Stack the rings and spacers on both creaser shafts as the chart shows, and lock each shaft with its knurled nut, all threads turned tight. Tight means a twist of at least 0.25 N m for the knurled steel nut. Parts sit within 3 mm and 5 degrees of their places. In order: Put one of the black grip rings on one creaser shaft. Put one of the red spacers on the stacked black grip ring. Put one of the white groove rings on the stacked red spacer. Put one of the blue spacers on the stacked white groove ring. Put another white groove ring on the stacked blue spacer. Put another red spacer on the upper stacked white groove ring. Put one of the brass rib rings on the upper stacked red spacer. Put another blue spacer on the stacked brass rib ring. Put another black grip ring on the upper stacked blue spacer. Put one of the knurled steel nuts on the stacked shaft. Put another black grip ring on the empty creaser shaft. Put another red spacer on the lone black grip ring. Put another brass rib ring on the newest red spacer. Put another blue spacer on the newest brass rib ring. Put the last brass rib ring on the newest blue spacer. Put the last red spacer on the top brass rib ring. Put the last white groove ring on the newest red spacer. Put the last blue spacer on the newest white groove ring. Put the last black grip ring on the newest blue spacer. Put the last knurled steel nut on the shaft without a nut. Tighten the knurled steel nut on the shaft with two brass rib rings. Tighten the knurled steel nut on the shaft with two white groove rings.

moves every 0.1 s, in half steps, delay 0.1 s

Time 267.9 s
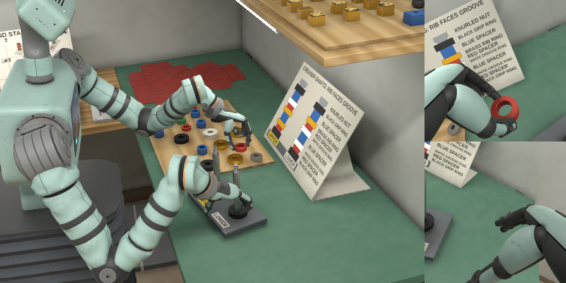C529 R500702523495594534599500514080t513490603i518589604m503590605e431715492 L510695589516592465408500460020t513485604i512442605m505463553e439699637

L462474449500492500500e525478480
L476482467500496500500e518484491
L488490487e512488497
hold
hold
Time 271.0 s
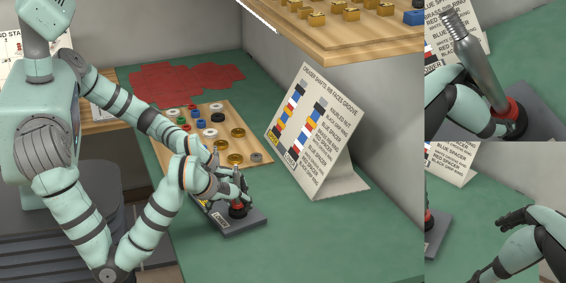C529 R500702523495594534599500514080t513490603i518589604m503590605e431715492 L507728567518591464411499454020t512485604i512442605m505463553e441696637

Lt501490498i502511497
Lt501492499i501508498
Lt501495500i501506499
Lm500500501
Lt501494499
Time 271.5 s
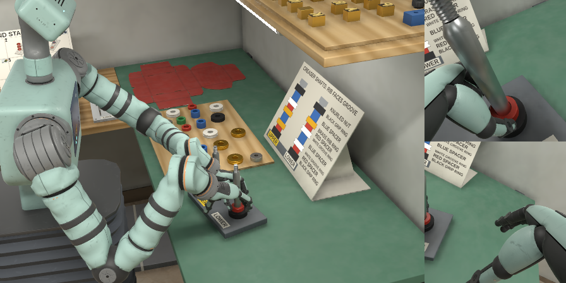C529 R500701523495594534599500514080t513490603i518589604m503590605e431715492 L507730567518591464411499454021t512485605i513441605m505463553e441697637

hold
hold
hold
Lt500497500i500503499
L498498501t500500501i500501500
Lt500501500i500499500
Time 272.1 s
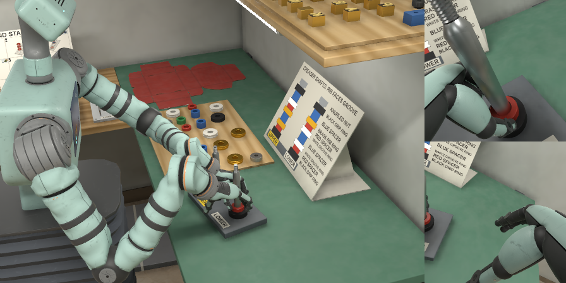C529 R500701523495594534599500514080t513490603i518589604m503590605e431715492 L507730567518591464411499454021t512485604i513441606m505463554e441697637

Lt500501500i500498500
L498496501t500502500i500498500
L498492501t500503500i500497500
L498478501t500508500i500490500m500501503
L496462501t500512500i500485500m500500505
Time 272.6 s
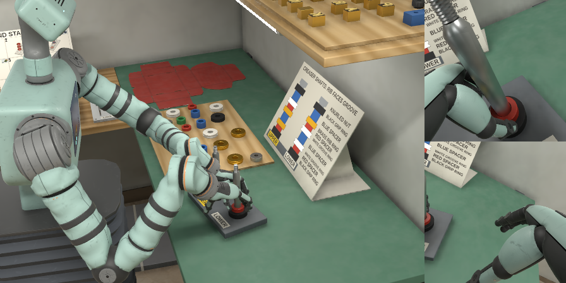C529 R500701523495594534599500514080t513490603i518589604m503590605e431715492 L507730567518591464411499454025t512488605i513438606m505463554e441697636

L495436504t500514500i500483500m500500505
L495410506t500509500m500500505e518480499
L495394506m500500504e524474495
L496390507t501500500e524476489
L495396512e521476487
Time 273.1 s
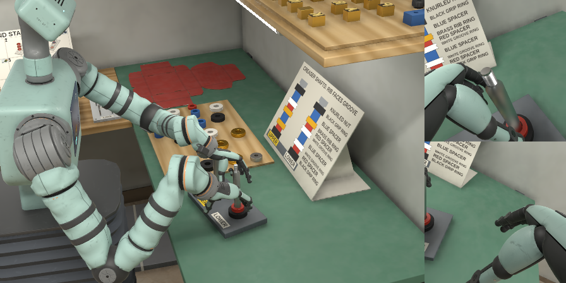C529 R500701523495594534599500514080t513490603i518589604m503590605e431715492 L507710568518591463411499454049t512503605i513419606m505463561e444693636

L490408524e518480497
L483432549500504500500
L476458576500506500500
L471476594502508499500
L468490603502510499500
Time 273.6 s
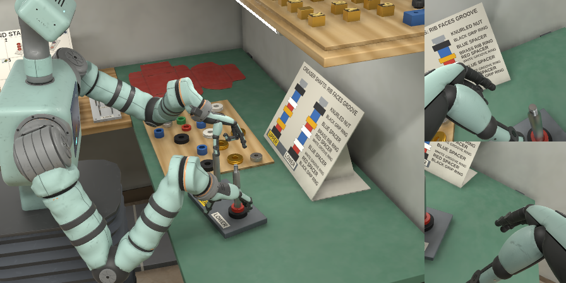C529 R500702523495594534599500514080t513490603i518589604m503590605e431715492 L503689578517591463410499456048t513502605i513419606m505463562e446690640

L467496608501510502500
L469498607501510502500
L471504607502510501500
L475510607502510501500
L477516607502510499500
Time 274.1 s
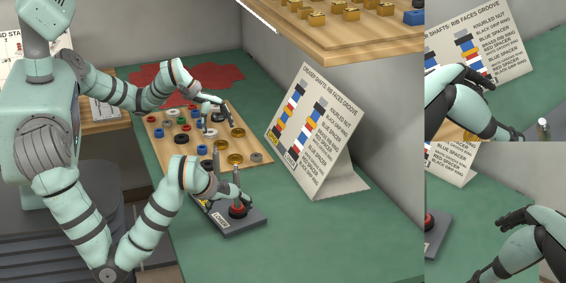C529 R500701524495594534599500514080t513490603i518589604m503590605e431715492 L495688607514592462406500465048t513502605i513419606m505463562e430691665

L480524604502510499500e412510549
L484530603502510499500e416514533
L486536600502510499500e424512524
L489542599502510501500e432510518
L491546596502510501500e442510509
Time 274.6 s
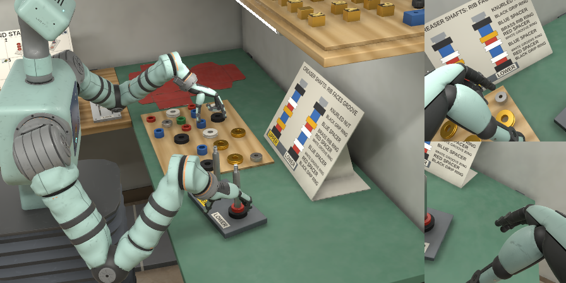C529 R499701524495594534599500514080t513490603i518589604m503590605e431715492 L490696637510592462403500475048t513502605i513419606m505463562e407694678

L493546596502510499500e452508506
L493546596502510499500e463506502
L491546596502510499500e473504502
L490546595504510499500e484502501
L492546594504510501500e494500502
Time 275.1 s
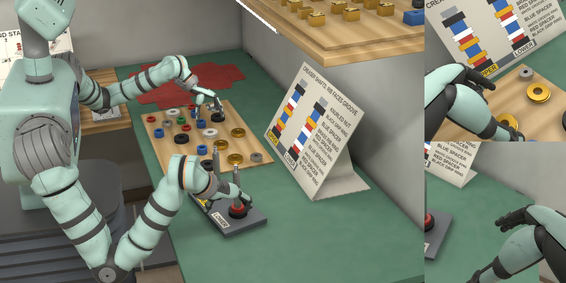C529 R500701524495594534599500514080t513490603i518589604m503590605e431715492 L488710664506592461401500485048t513502605i513419606m505463562e394696679

L492546592502508501500e505498503
L492550579502508499500e512500497
L495552562504506499500e515504494
L497546534e514508492
L497534511502502501500e510510491
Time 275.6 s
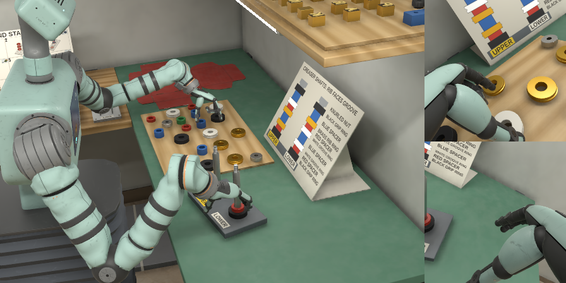C529 R500701524495594534599500514080t513490603i518589604m503590605e431715492 L487724688503592462400500493048t513502605i513419606m505463562e395696679

L498516501
hold
hold
hold
hold
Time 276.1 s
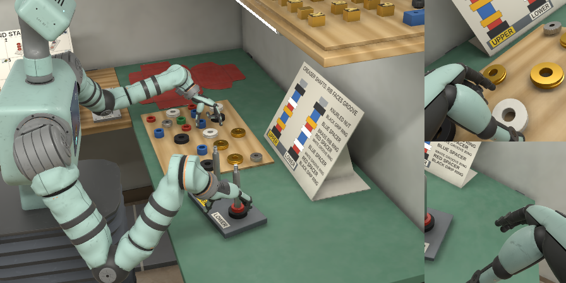C529 R500701524495594534599500514080t513490603i518589604m503590605e431715492 L487730690502593462400500494048t513502605i513419606m505463562e396697678

hold
hold
L499496496
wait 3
L499508498t500497500i500504500
L502520499
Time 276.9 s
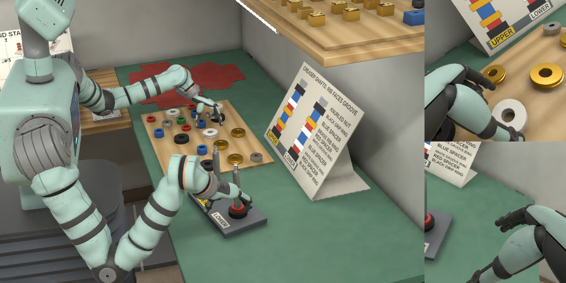C529 R500701524495594534599500514080t513490603i518589604m503590605e431715492 L487730690502593462400500494048t513502605i513419606m505463562e396697678

L502524499t500497500
L499524498t500497500i500503500
L498516499i500503500
L498508499t500497500
Li500503500
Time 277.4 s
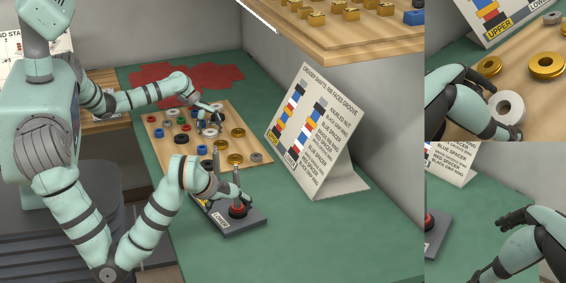C529 R500701524495594534599500514080t513490603i518589604m503590605e431715492 L487737690502593462400500494041t513497605i513425606m505463562e397699676

Lt500498500i500503500
L499496498t500498500
Lt500498500i500503500
Lt500498500i500503500
Lt500498500i500503500
Lt500502500i500499500
Lt500496500i500505500
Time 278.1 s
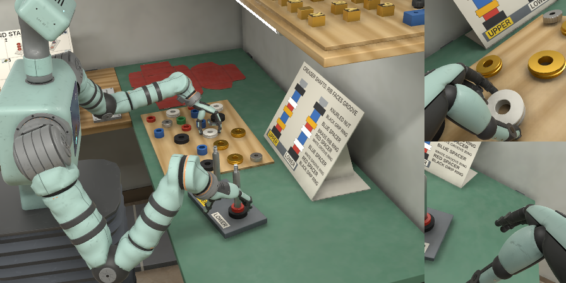C529 R500701524495594534599500514080t513490603i518589604m503590605e431715492 L487737690502593462400500494035t513494605i513429606m505463562e397699676

Lt500489499i501511499m500500497
L498494499t500484499i501516498
L498482499
L499464496t501482498i501517497m500500497
L506446486
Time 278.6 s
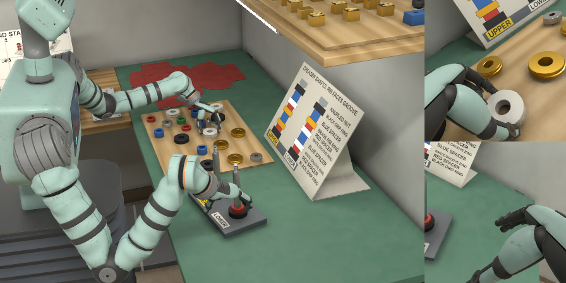C529 R500701524495594534599500514080t513490603i518589604m503590605e431715492 L487736690502593462400500494033t513492605i513432605m505463559e397699676

L514434471500498500500m500500497
L527442444500494500500
L542454423499492498500m500500498e526506488
L549462411499492498500e538510480
L550464408500492500500m500500498e544506479
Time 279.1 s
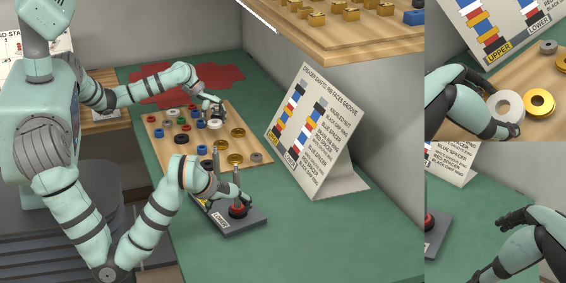C529 R499701524495594534599500514080t513490603i518589604m503590605e431715492 L494722679504593463401500490032t513492605i512432605m505463556e399697677

L550464408500492500500e550504477
L548466409500492500500e553504474
L548466407499492498500e557504469
L545464405499492498500e560500464
L541464405500492500500e560498462
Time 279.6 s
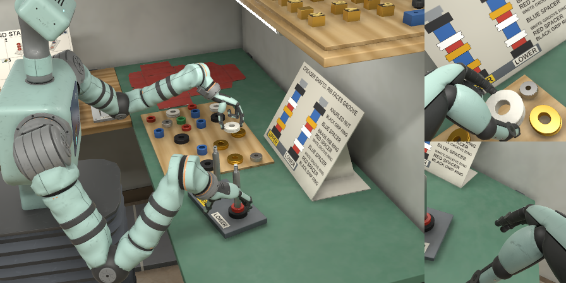C529 R500701524495594534599500514080t513490603i518589604m503590605e431715492 L508713653507593464402500482032t513492605i512432605m505463554e413698671

L534464403500492500500e558498458
L525462401498492499500
L518462399499492498500
L508464398500490500500
L497462397500490500500
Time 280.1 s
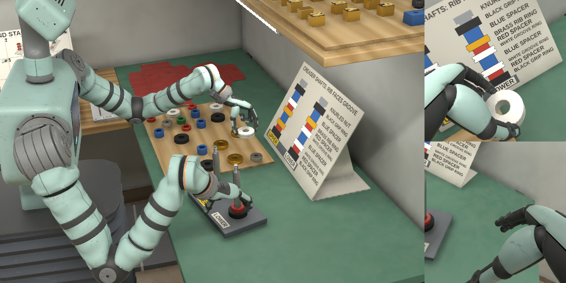C529 R500701524495594534599500514080t513490603i518589604m503590605e431715492 L517704626510593464403500474032t513492605i512432605m505463554e428698659

L484464396499492498500
L476464399499492498500
L467466401498492501500
L457468404498492501500t499483498m500499499
L451470412500494500500e521494452
